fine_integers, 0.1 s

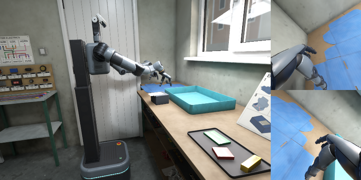R 668 42 876, -10 -1 -99, 99 -2 -10, 71, tips 17 -13 122, 29 105 124, 6 44 75, -13 40 67. L 672 473 878, -10 -3 -99, -94 -31 10, 71, tips 17 13 122, 29 -105 123, 6 -44 75, -13 -40 67. Base. Camera 124 -1329 1192, 16 96 -23, 98 -18 -6
66817,4230,87566,-21949,-21487,1187,7067,1683,-1290,12187,2896,10494,12351,560,4358,7532,-1311,4026,6663,67181,47255,87806,24810,-17929,-969,7067,1685,1292,12186,2896,-10498,12349,560,-4353,7529,-1307,-3984,6657,0,0,0

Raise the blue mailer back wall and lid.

66852,4211,87544,-21952,-21479,1188,7087,1682,-1267,12195,2906,10496,12349,560,4416,7555,-1305,4029,6644,67181,47228,87672,24825,-17951,-988,7086,1684,1265,12195,2906,-10500,12348,560,-4410,7553,-1299,-3985,6648,2,0,0
